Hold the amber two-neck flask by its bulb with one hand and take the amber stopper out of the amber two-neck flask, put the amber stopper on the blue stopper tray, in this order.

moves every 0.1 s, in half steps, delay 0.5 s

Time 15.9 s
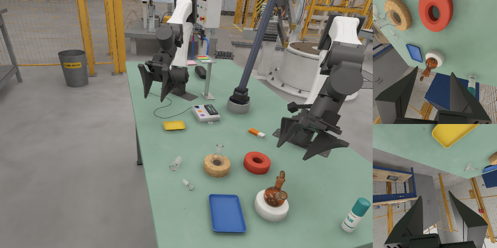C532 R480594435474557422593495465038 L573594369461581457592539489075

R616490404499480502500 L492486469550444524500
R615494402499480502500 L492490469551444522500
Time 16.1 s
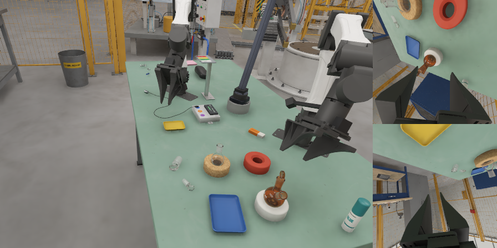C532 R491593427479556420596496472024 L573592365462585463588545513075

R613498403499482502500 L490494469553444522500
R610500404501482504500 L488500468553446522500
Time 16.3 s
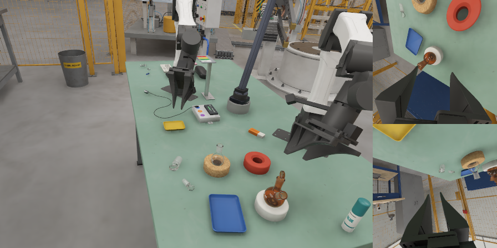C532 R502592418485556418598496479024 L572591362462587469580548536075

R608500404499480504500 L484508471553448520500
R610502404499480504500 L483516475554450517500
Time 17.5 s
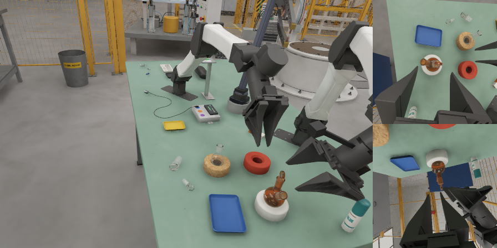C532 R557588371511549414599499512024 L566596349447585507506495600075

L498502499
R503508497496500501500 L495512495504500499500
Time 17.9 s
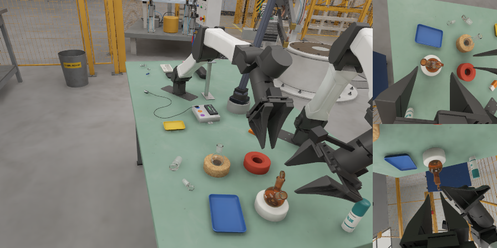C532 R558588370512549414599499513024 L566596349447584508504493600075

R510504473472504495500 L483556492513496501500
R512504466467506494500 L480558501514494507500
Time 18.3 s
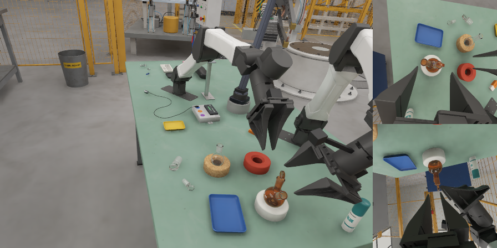C532 R558590369512547413599500513024 L565599348447584510504491599075

R508510465479504497500 L486538516499494519500
R505512470483504498500 L488528511496498516500
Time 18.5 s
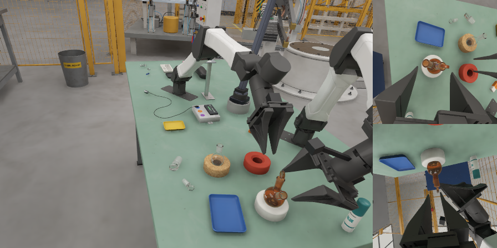C532 R559591367511540409599499512024 L564604347447584513503487599075

R502506477487502499500 L491518506495500512500
R500502485491502498500
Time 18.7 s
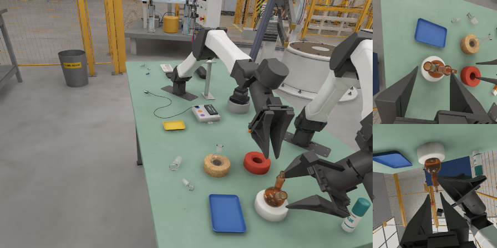C532 R560591364511530405599498511024 L562609349444581515501483599069

hold
L498500500500500502460
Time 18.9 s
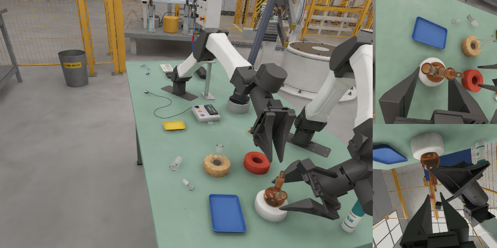C532 R561592360510522403599497510024 L561613350439578514500483599067

R500500498 L499500502500500502460
L499500502500500500460
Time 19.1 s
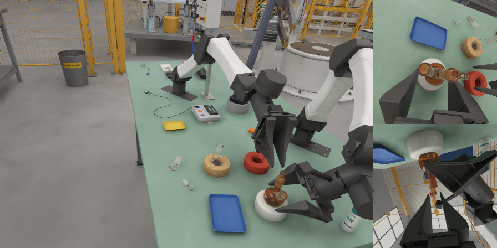C532 R562593358509518402600497509024 L560615351436576512501485599067

L501502498498498499490
L501504498498498499490
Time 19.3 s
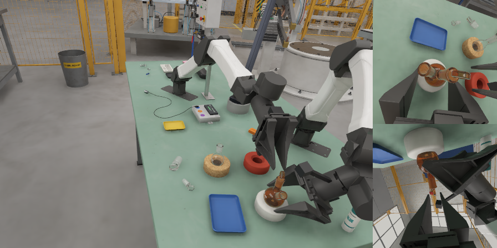C532 R562593357509517402600496509024 L560615351435575512501485599067

L501504498498500499490
hold
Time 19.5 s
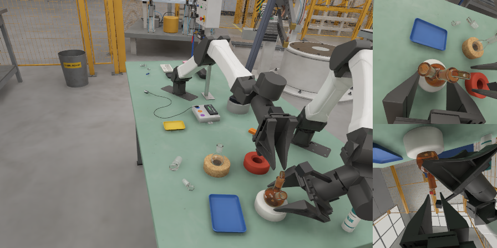C532 R562593357509517402600496509024 L560615351434574512501485599049

hold
L500502498500500498500
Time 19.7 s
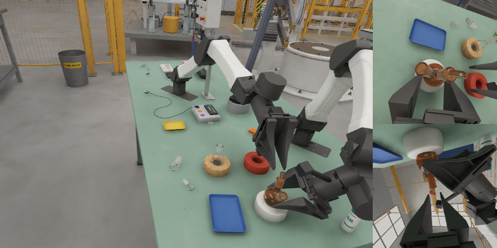C532 R562593357509517402600496509024 L560615351434574512501485599049

hold
hold
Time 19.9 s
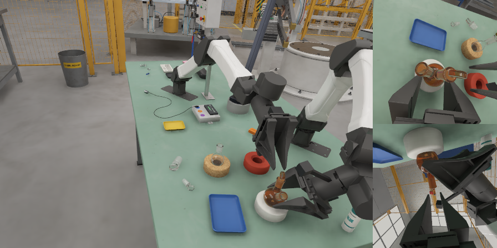C532 R562593357509517402600496509024 L559615351434574512501485599049

R496500491
R494498485498502500500
R497500482
R495502481499504502500
R496506478
R496506478
R496508478
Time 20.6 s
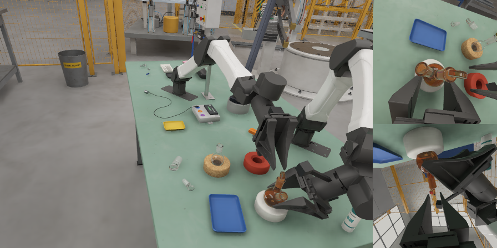C532 R561592356509516402600496508024 L559615351434574512501485599049

R497508482
hold
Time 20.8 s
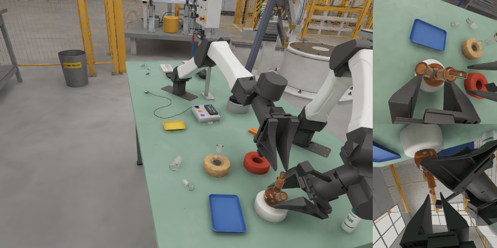C532 R561592355509515402600496508024 L559615351434574512501485599049

hold
hold
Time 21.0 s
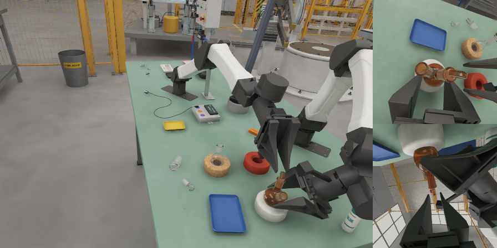C532 R561592353508515401600496507024 L559615351434574512501485599049

R500508498502500501476
hold
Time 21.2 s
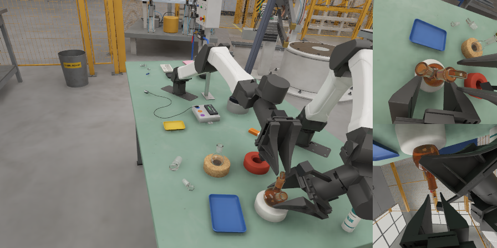C532 R561592351507514401600496507024 L559615351434574512501485599049

R500506500
hold
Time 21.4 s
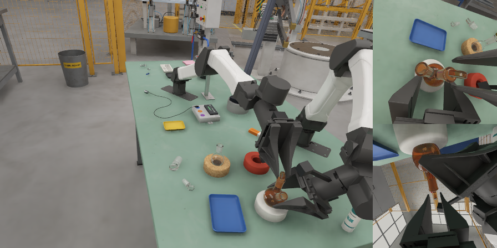C532 R561592350507515401600496506024 L559615351434574512501485599049

R500496498498498500500 L508514500498500492500
R501478496492498500500 L519532501499500482500
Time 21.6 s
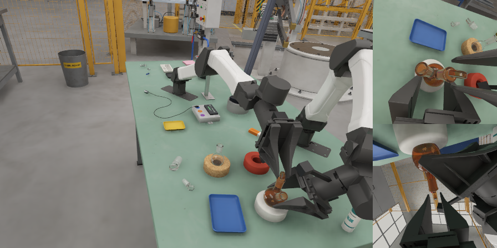C532 R561592350507515401600496506024 L559615351434574512501485599049

R502458493485498498500 L528546503499502473500
R504434491480498493500 L536554505500502467500
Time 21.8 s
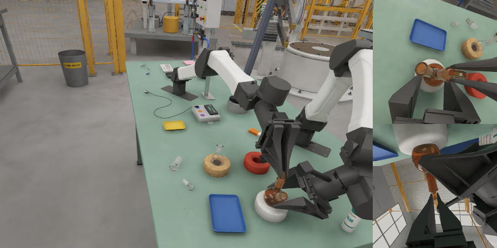C532 R561592350507515401600496506006 L559615351434574512501485599049

R505410488473498490500 L543562506500502461500
R507388488464498487500 L548570508501504454500
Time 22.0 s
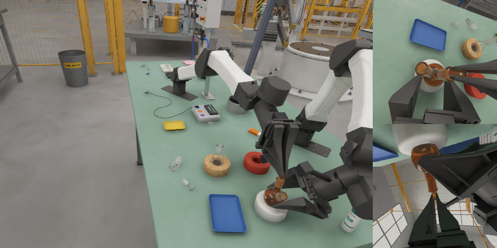C532 R561592350506515401600495506006 L559615351434574512500485599049

R507370486457498484500 L552574509500504452500
R507352486452498481500 L556578508500502451500
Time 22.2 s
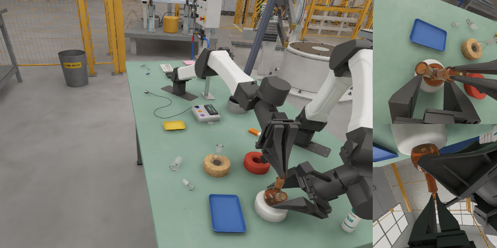C532 R561592349506514401600494505006 L560615351435575512499484599049

R507342488449498480500 L554574509
R507338488447498478500 L548566508499504457500
R507336488 L545562507498504461500
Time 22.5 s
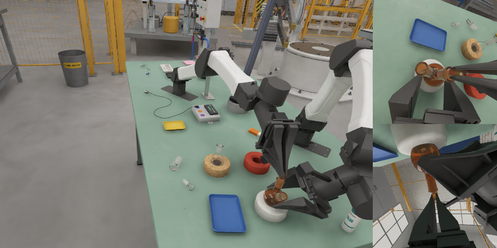C532 R561591349506513401600494505006 L560616351435575512499483599049

R507338488447498478500 L543562506
hold
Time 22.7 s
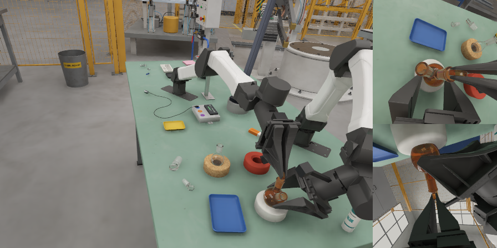C532 R561590349506512401600494505006 L560616351436576512499483599049

hold
R507330488443496479500 L553572507498508453500
R508322490441492478500 L562582507499512447500
R508316490439486479500 L566588506498518443500
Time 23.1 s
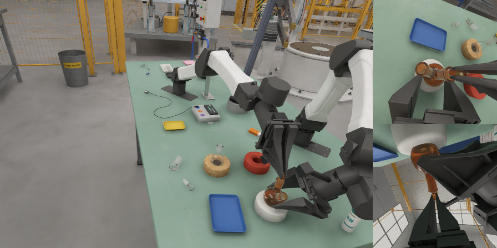C532 R561589349506512401600494505006 L560616351435575512499483599049

R508308492439482479500 L569594505495522439500
R509296494435482480500 L569592505493524440500
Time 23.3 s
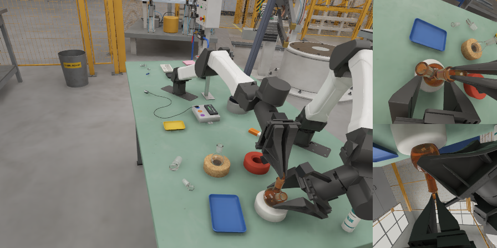C532 R561590349506512401600494505006 L560616351435575512499483599049

R507288496434486478500 L570590501489522441500
R505326503445490479500
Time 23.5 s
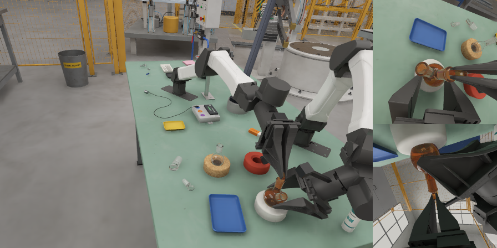C532 R561589349506510401600493506006 L560616351436575513500483598049

R501416506470496489500
R500468502
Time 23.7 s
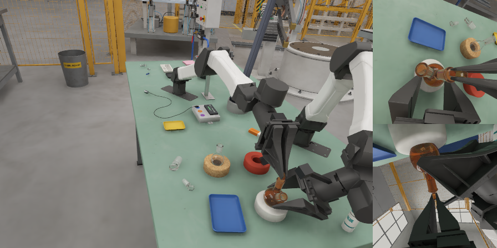C532 R561588349510508401599493510006 L560617351437576517504481598049

hold
R500490502496498499500
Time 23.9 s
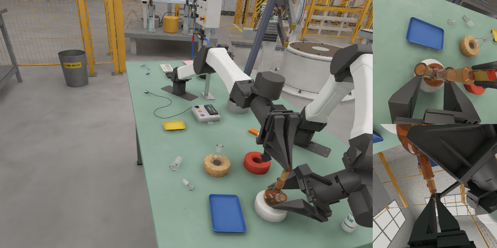C532 R561569348515488402598489516005 L560617351438576519508482598049

hold
hold
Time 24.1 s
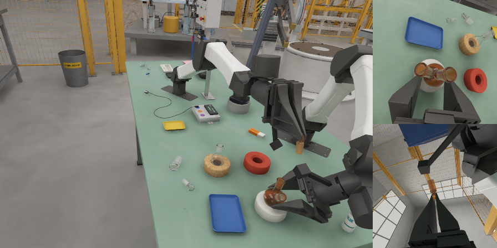C532 R562560349515477404597487519005 L560617351438576519509483598049

R495500505502502493500 L554572501492506453500
R486508512508504483500 L539554500493506463500
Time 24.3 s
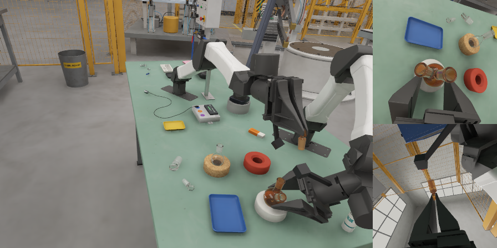C532 R561559348515476404597486519005 L560617351438576519509483598049

R475522517517510471500 L525536500494504475500
R466536519525514461500 L514518498495504487500
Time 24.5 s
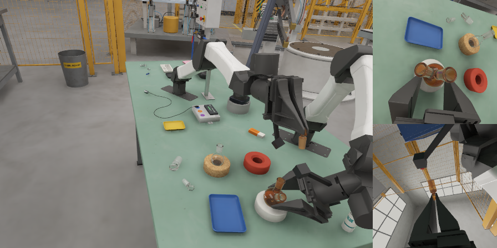C532 R561559349516476404597486519005 L560617351438576519510483598049

R454554516533516450500 L506506499496502493500
R449570511537520443500 L501498498496502499500
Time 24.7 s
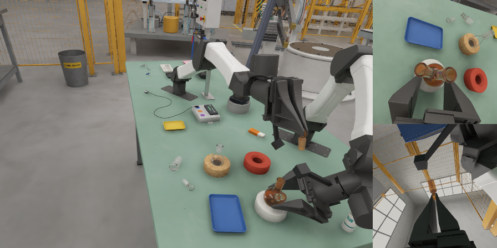C532 R561560349515476404597486519005 L560617351438576519510483598049

R445578504538522441500 L501500496
R444582500538524441500
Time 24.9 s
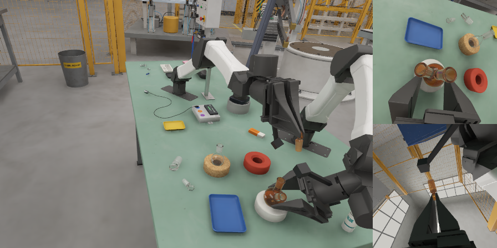C532 R559563350511481402596477515005 L560616352437575519510484598049

R443584494537524441500 L501502498
R443588488537524441500
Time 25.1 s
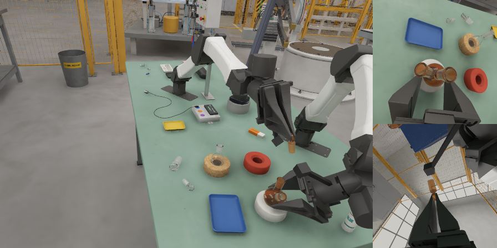C532 R556568352504490401592461507005 L560616352436575519511484598049

R442594484538526441500
R445596485540524440500 L501502498498500499500
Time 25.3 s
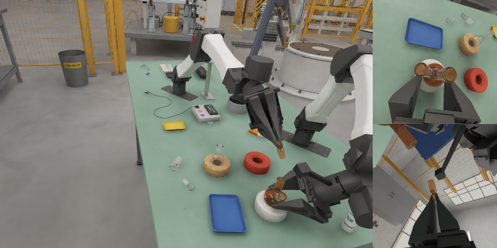C532 R551575352496503400583444495005 L559615352436575519511484598049

R448594491539522443500
R451588496538520445500
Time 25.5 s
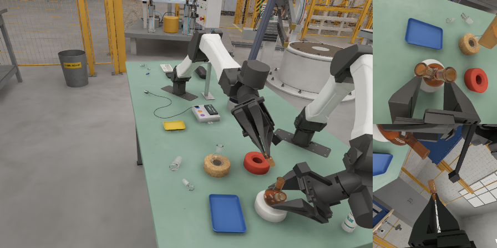C532 R546583352491517402570431482005 L559615352436575519511485598049

R457580503533518452500
R467564507529514460500
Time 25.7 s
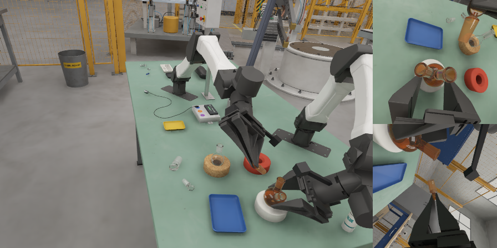C532 R540591350488530405554422468005 L559615352436575519511485598049

R475546506522512472500
R487532505513508480500
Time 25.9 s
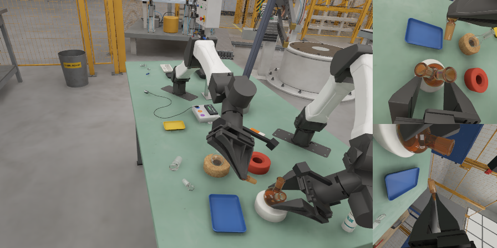C532 R535600349488544411535418455005 L559615351436575519511485598049

R493520504507504488500
R497514503
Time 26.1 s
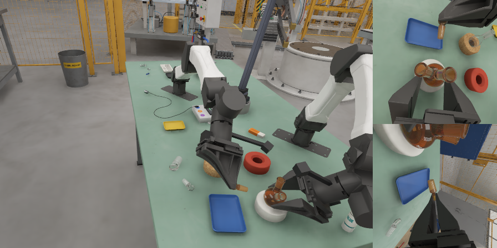C532 R531607349491555417519419444005 L560615352436575519511485598049

R501512504505500497500
R500508502
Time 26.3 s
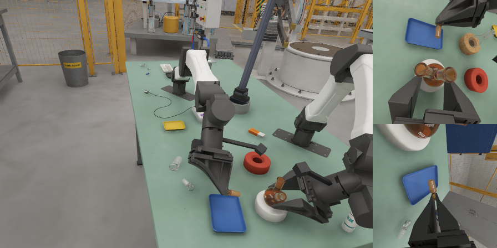C532 R529611349494562422509422438005 L560616352436575519511485598049

hold
hold
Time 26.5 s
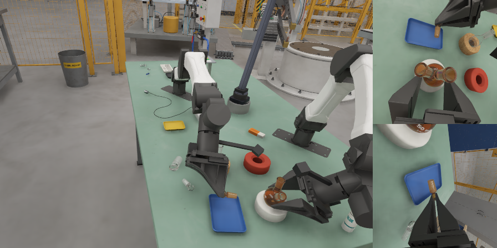C532 R528613349495564423504423436005 L560616352436575519511485598049

R500518502503500497500
R500532502505500497500
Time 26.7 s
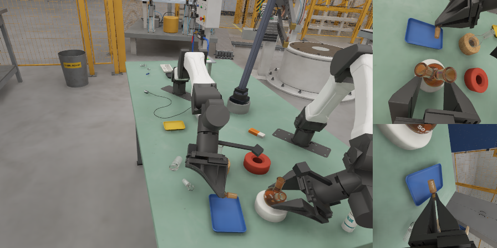C532 R528614350496564424504424435005 L560616352436575519511485598049

R500540502507500496500
R500540500505500497500
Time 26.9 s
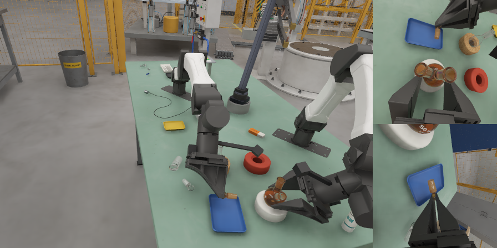C532 R528614350496565424504424435005 L560616352436575519511485598049

R498532500505500497500
R498522500503500497510 L501502498498500499517
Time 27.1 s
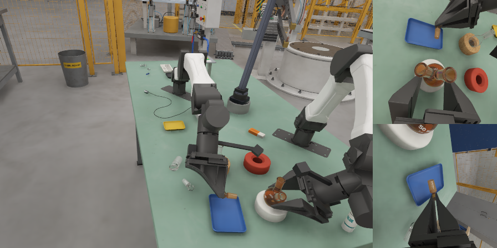C532 R528614350496565424503424435005 L560616352436575519511485598049

R500512500
R499516504
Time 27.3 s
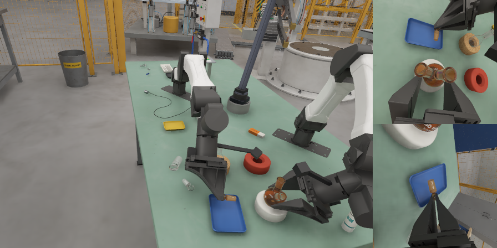C532 R528618350497567426503426433005 L560616352436575519511485598049

hold
L501500498
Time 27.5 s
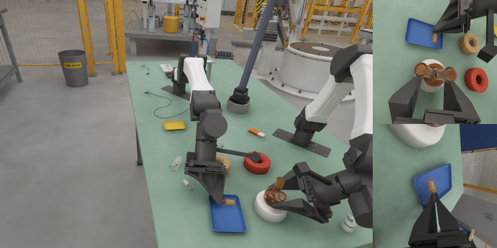C532 R527621350497568427502427432005 L560616352436575519511485598049

R495510512 L503498495497500497500
R492502517 L507494494496500493509
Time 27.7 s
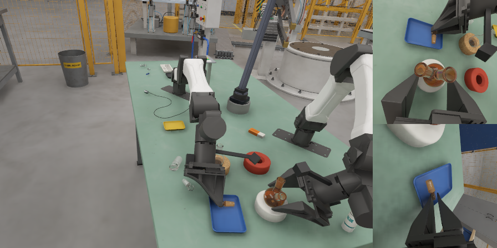C532 R528621349498567426501426433015 L560615352436575519511485598066

R485492522 L510484491495500489500
R481478523504500499500 L514474488494498485500
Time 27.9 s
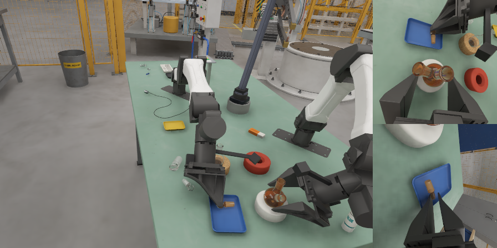C532 R527621349498567426501426433015 L560615352436575519511485598066

R480456518498500499500 L519462485494498483500
R482438509492500500500 L522450482492498484500
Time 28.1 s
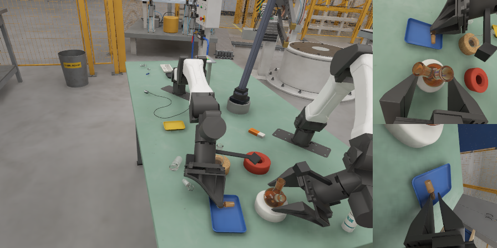C532 R527621349498567426501426433015 L560615351437575518511485598066

R487420505487500499500 L524434481488502486500
R491412506485500498540 L525426483487504491500
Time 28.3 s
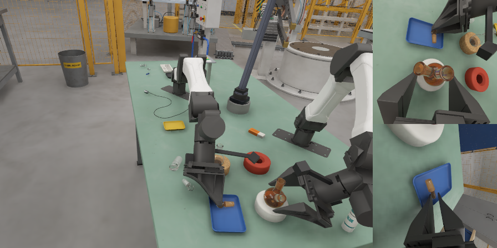C532 R526620351498568427501427432015 L560614351439577517511486598075

R494416508485498500540 L521424495486504495500
R496428509487498499540 L517430504487504499500
